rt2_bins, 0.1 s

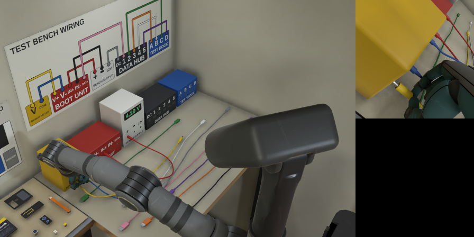R 611 -1 32, 7 20 -98, -3 -98 -21, 0, tips 12 33 89, 16 45 91, 6 37 53. Base. Camera -172 526 995, 47 -64 -61, -80 -61 2

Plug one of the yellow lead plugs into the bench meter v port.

0 128 128 128 128 128 128 255 128 130 128 128 127 127 128 128 127 128 128 128
